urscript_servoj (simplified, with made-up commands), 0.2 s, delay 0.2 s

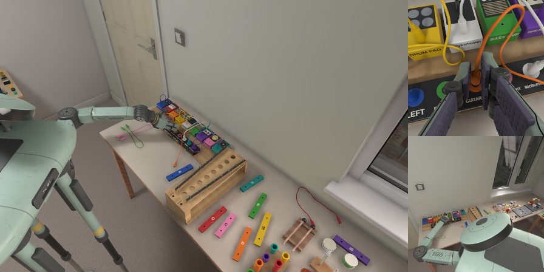R joints -23 87 91 108 118 51 -37, 731 -395 78, 38 -60 -70, -84 -54 0, 12. Torso joints 569. Base. Camera -392 -653 1108, 71 5 -70, 7 -100 -1
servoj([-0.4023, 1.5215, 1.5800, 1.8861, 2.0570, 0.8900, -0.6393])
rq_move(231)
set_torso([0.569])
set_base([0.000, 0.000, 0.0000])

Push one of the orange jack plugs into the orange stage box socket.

servoj([-0.3956, 1.5103, 1.6022, 1.8745, 2.0573, 0.8973, -0.6351])
rq_move(241)
set_base([0.000, 0.000, -0.0001])
